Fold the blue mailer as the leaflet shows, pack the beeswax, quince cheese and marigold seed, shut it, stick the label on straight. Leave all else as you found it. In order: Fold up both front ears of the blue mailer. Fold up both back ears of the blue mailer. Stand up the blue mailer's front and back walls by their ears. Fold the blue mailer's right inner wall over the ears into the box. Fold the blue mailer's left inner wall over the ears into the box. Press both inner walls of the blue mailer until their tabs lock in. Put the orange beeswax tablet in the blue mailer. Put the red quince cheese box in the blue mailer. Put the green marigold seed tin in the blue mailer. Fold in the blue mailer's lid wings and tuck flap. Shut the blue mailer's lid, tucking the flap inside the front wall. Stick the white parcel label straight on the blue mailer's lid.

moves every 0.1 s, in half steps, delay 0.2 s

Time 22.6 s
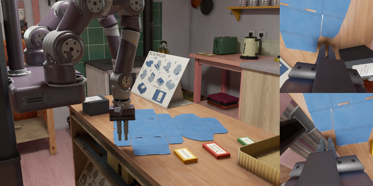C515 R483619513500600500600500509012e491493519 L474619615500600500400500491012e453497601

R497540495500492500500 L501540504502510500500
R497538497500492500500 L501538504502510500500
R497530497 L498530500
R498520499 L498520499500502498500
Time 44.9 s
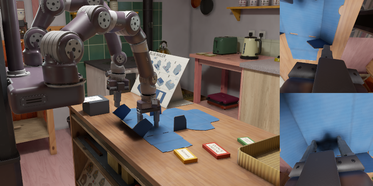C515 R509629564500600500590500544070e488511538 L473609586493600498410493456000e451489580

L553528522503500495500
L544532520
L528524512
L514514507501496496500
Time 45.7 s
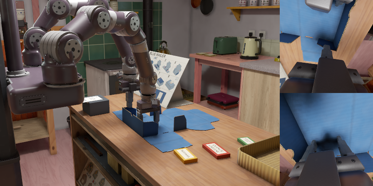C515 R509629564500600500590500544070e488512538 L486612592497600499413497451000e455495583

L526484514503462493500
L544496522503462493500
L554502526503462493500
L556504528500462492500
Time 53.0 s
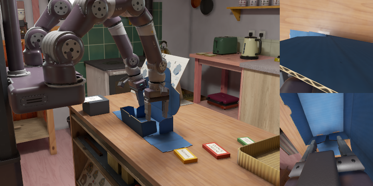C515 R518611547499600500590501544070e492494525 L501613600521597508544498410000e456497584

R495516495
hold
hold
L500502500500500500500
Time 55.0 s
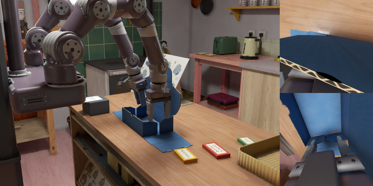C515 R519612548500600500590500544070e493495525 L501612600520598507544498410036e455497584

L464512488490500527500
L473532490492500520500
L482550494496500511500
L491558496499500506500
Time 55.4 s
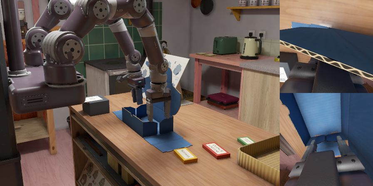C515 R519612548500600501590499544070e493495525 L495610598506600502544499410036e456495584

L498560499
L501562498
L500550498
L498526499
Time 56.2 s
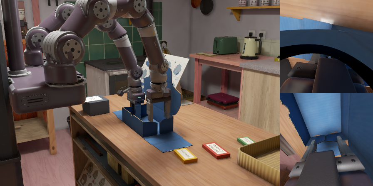C515 R519612548500600501590499544070e493495525 L493628597500600500544500410036e461510586

L500500498
L499500496
L499500496
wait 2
L498502499500500500464
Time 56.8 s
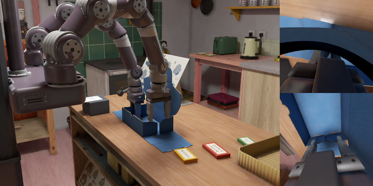C515 R519612548500600501590499544070e493495525 L493628597500600500544500410036e461510586

hold
hold
hold
hold
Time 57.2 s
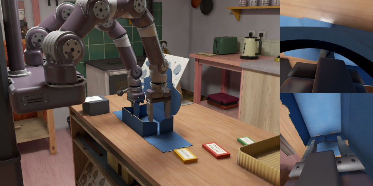C515 R519612548500600501590499544070e493495525 L493628597500600500544500410006e461510586

hold
R476484487500500500460
R464456480500502500460 L500500498498500499500
R481458474502516501460 L500500498495500497500
R502480467503530503470 L498500500490500494500
R514494464501538506500 L500502500486500493500
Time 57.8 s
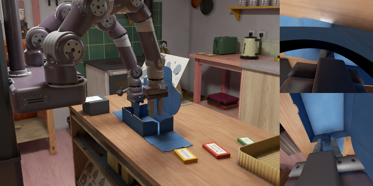C515 R515606545500600501590499543030e490490524 L493628597500600499544499410006e461510586

R516496463501538506500 L500502500486500493500
R516494463503538503500 L498502500488500493500
R516494463503538503500 L496502501488500493500
R516496463501538506500 L498502499486500495500
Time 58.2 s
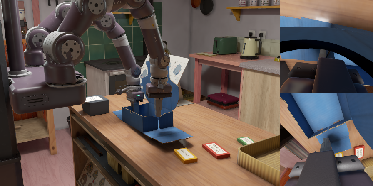C515 R519604538497600503599503516000e492487518 L493628597505599490544489411006e459510589

R516496463501536506500 L498502500488500495500
R516496463501536506500 L498502500493500496500
R516496463503538503500
R516494463503538503500
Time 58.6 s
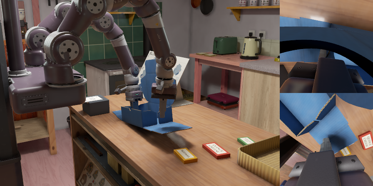C515 R522603530494600506599506488000e495485511 L493628597509598482543480412006e457511593

R516494463501538506500
R516496465501538506500
R514496466501538506500
R516494465501536506500
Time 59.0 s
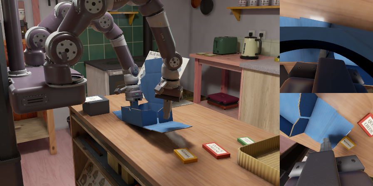C515 R526601522493599510591511461000e498484505 L493628597509598482543480412006e457511593

R516494463501536506500
R514496464501538506500
R514496466501538506500
R516498465501536506500
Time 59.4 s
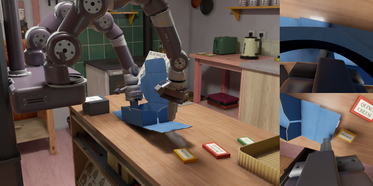C515 R530600515491599513576515437000e500484498 L493628597509598482543480412006e457511593

R516502465502536508500
R517514467506536509500
R516534472509534510500
R513566487513520511500
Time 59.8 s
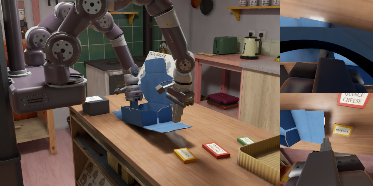C515 R534600507490598518555520419000e502484492 L493628597509598482543480412006e457511593

R509590502519508510500
R498590519518502508500
R489574533516500506500
R480550544513500503500
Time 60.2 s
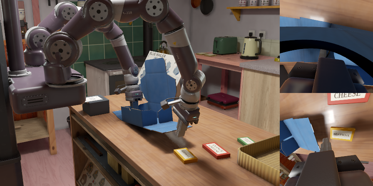C515 R537614505485594530541534415000e510498486 L493628597509598482543480412006e457511593

R476530545511500502500
R483514531 L498502499507500504500
L498502499519500510500
L500502498523500511500
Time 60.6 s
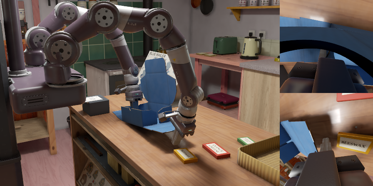C515 R533624514481591538540542419000e514509488 L493628597509598483543481412006e457511593

R498498500 L499504496521500511500
R495486505 L500510498514500507500
R491472513 L498516500507500503500
R488460519496500499500
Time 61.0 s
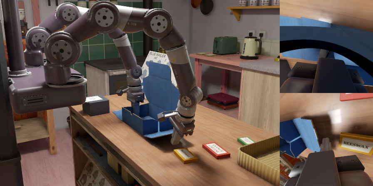C515 R533623514482591538540542419000e513510489 L493628597501600498544498410006e461510587

R487456524493500497500
R487454530488500495500
R485454532484498494500
R484454535482498492500 L498516500
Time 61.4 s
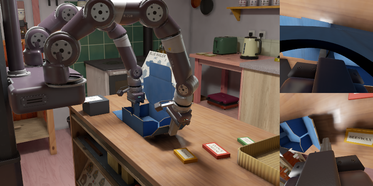C515 R531615518484592535540539417000e510502492 L493628597501600499544499410006e461510586

R482458537479500491500
R479464542477500489500 L496516501500502502500
R478468544474500488500
R476474547477500489500
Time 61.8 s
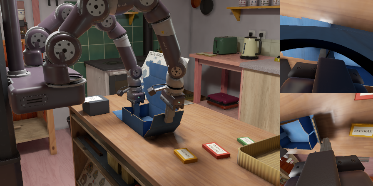C515 R527605525490597521543523413000e503490501 L493628597501600500544499410006e461510586

R475478549479500491500
R473486552484500492500
R475492551488502495500
R483498533493502497500 L498516499
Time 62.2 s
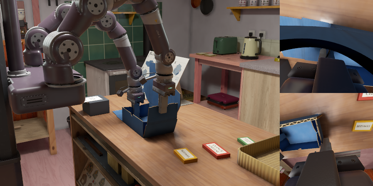C515 R522599535498600504545505411000e494483513 L493628597501600500544500410006e461510586

hold
hold
hold
hold
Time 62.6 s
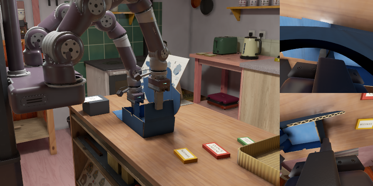C515 R519598541501600500544500410000e490482519 L493628597501600501544500410006e461510586

R500502502
R502504501
R504504501
hold
hold
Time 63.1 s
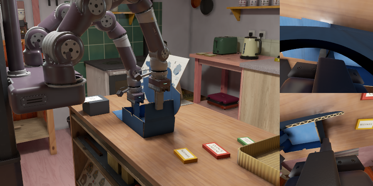C515 R520598541500600500544500410000e490483519 L493628597502600501544500410006e461510586

hold
R496508509500500500540
R492514516500500500540
R488518519500500500535
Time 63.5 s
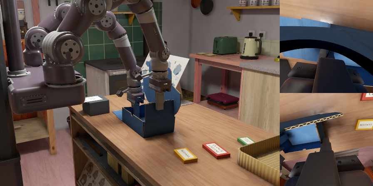C515 R520598541500600500544500410000e491483519 L493628597502600501544500410006e461510586

R489520521
R487526524
R488530526
R491536521
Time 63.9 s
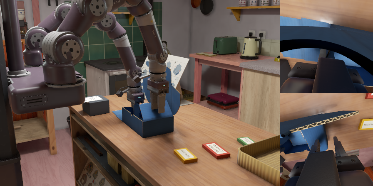C515 R518601544500600500544500410047e490485522 L493628597502600501543500410006e461510586

R494538516
R496542509
R499544504
R501544498
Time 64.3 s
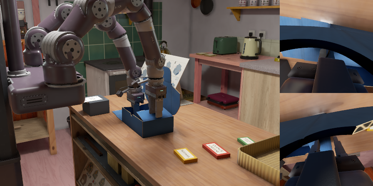C515 R516608548500600500544500410047e491491526 L493628597502600501543500410006e461510586

R503544493
R504544491
R504544491
R504546491
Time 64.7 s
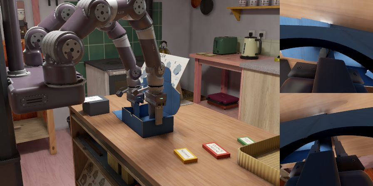C515 R516616548500600500544500410048e493497528 L493628597502600501544500410006e461510586

R503542493
R503528495
hold
hold
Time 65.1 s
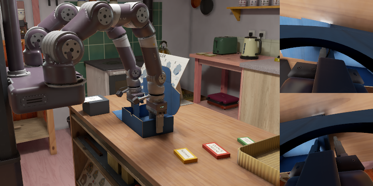C515 R517625547500600500544500410048e496504529 L493628597503600501544500410006e461510586

hold
R500500500500500500462
R501498498
R501498498
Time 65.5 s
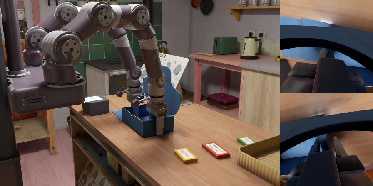C515 R517626546500600500544500410048e496505529 L493628597502600501544500410006e461510586

R500500502500500500495
R500500502
hold
hold
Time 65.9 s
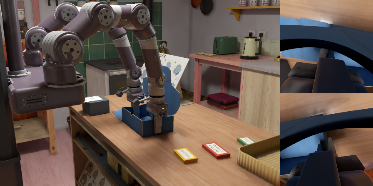C515 R517626546500600500544500410012e496505529 L493628597502600501544499410006e461510586

hold
L500502500500500500500
hold
hold
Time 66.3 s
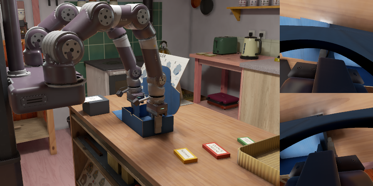C515 R517626546500600500544499410012e496505529 L493628597502600500544499410006e461510586

hold
hold
L498500499
hold
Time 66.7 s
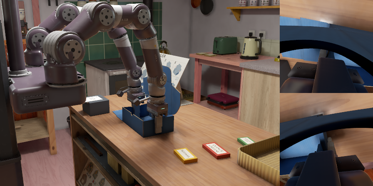C515 R518626546500600500544500410012e496505529 L494628597502600500544499410006e461510586

hold
hold
L498502499500500500512
hold
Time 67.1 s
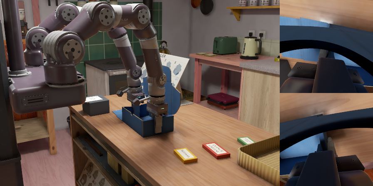C515 R518625546500600500544500410012e496505529 L493628597502600500544500410006e461509586

L498498499
L498478499499500502500
L496456499
L496438499
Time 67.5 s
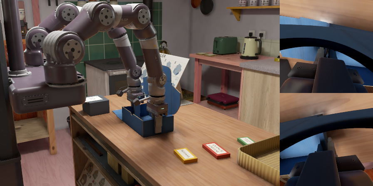C515 R517625546500600500544500410012e496505529 L493627597502600500544500410018e461509586

L496430499500500502500
L498426499
L497430503
R500500500505500503500 L481450531494500501500
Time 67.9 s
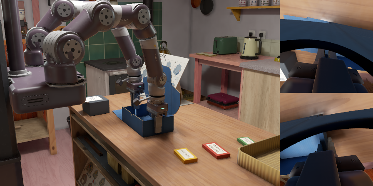C515 R517625546500600500544500410012e496505529 L493613597501600500544500410018e458499585

R502500500511498504500 L462472567490500500500
R504502499514498505500 L452486585489500498500
R504502499512500507500 L451488588489498496500
R506500499512500507500 L450488586488498495500
